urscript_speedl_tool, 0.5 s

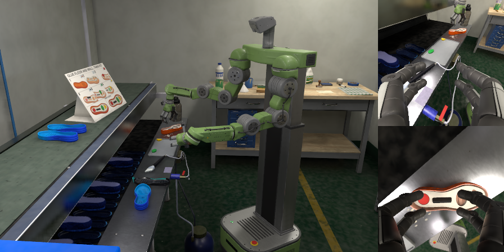R -164 790 2373, -9 99 8, 67 0 74, 58, tips 19 -37 138, 18 37 138, -18 37 138, -18 -37 138. L -63 687 1711, -33 44 84, 93 0 36, 55, tips 19 36 147, 18 -36 147, -18 -36 146, -18 36 147. Base. Camera 869, 0 33 94, 100 1 0

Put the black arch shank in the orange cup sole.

speedl(in_tool([-0.055, 0.002, 0.022, 0.00, -0.41, 0.00]), a=5) # right
rq_move(168) # right
set_thumb([0.000, 0.017, -0.007]) # right
set_index([0.000, -0.020, -0.005]) # right
set_middle([0.000, -0.022, -0.005]) # right
set_ring([0.000, 0.022, -0.005]) # right
speedl(in_tool([0.000, 0.000, 0.000, 0.00, 0.00, 0.00]), a=5) # left
rq_move(143) # left
set_thumb([0.000, 0.000, 0.000]) # left
set_index([0.000, 0.000, 0.000]) # left
set_middle([0.000, 0.000, 0.000]) # left
set_ring([0.000, 0.000, 0.000]) # left
set_base([0.000, 0.000, 0.000])
